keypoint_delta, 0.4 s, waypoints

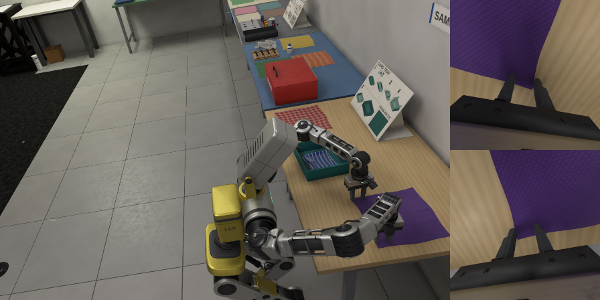R 439 1183 894, 0 100 3, 100 0 6, 36. L 414 1184 1128, 0 100 -4, -99 0 -16, 36. Base. Camera 2006, -9 59 80, 99 15 0

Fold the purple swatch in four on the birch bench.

R500509500500501500500501500 L501510501499500499499499499 B500500500
